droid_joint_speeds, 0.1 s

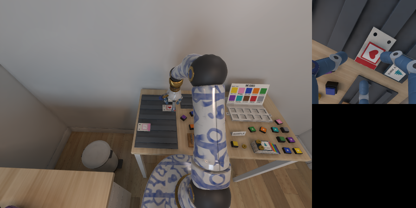R joints -5 40 2 95 -3 45 10, 553 57 65, 0 -1 -100, 100 -1 0, 62, tips 0 -39 147, 33 19 146, -34 19 147. Torso joints 545. Base. Camera 15 153 743, 62 1 -78, 2 -100 0

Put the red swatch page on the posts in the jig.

[-0.09, 0.23, 0.01, -0.36, -0.02, 0.14, 0.02, 0.44, 0.000, 0.000, 0.000, 0.000, 0.000, 0.000, -0.013, 0.007, 0.000, 0.000, 0.000, 0.000, 0.00]
